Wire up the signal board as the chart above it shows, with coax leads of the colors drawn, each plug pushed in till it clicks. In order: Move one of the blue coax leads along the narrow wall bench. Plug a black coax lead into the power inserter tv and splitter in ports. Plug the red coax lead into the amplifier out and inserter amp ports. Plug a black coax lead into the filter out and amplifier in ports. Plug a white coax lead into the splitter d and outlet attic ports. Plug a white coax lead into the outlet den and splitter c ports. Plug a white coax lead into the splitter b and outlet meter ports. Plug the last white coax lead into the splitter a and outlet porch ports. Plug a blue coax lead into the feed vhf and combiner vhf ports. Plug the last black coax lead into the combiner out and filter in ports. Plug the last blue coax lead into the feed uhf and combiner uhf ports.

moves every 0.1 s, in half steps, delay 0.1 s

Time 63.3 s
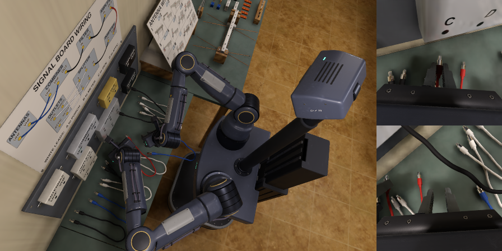C565 R488781360456581539578513561024e527705408 L456783344464580547565485574013e495722242

R436504485509508486500 L469492454514482489500e523512462
R450508489507506490500 L474492461511484490500e518510471
R465510494505504494500 L482492473508488493500
R480512499 L490496484506494496500
R494508504502502501500 L496498494503496499500
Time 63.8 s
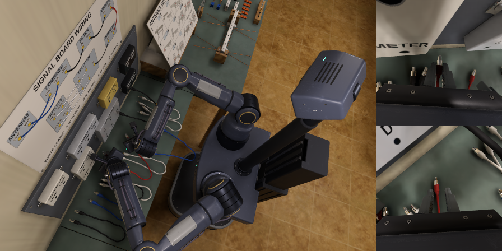C565 R473783356468582547583500556024e521710397 L447782333464578551551470581013e501725233

hold
R502498501 L502496501500500500500
hold
L502498501
hold
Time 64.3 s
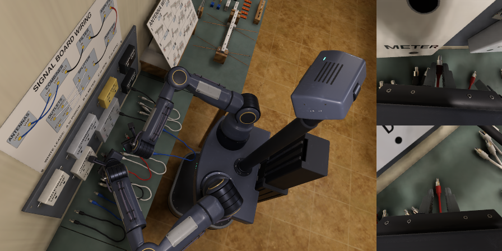C565 R472784356469582548584500555024e521711396 L447782332464578552549469581013e501725232

hold
L504498502
L503498504
hold
R503498504 L504498502
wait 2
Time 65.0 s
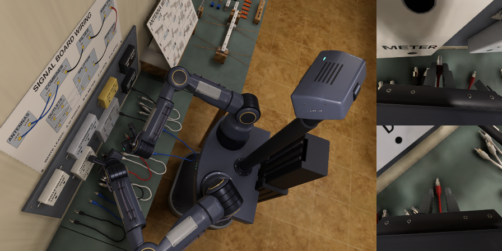C565 R472784356468582548584500555024e521711396 L447782332464578552549469581013e501725232

hold
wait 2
R497510505500498500500
R491522509
R489532514
R488538516
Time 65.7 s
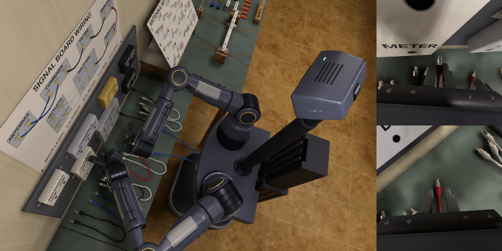C565 R470787357468582548583500556024e520713396 L447782332464578552549469581013e501725232

R494532513
R498520508
R501508503
R502502501
hold
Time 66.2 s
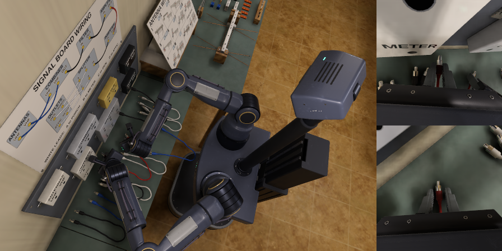C565 R469794360468582548583500556024e520716396 L447782332464578552549469581013e501725232

hold
R502498501500498500476
hold
hold
hold
hold
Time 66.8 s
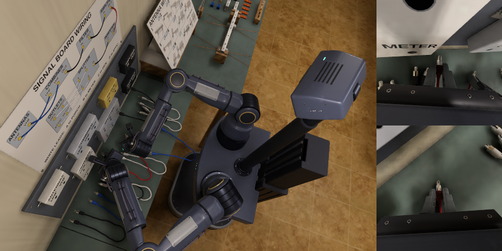C565 R469794360468582548583500556012e520716397 L447782332464578552549469581013e501725232

hold
R502490501 L502496501
R502478501e502496505 L502490501
R503464499e505488509 L504478502
R504456502499500502500 L504466502
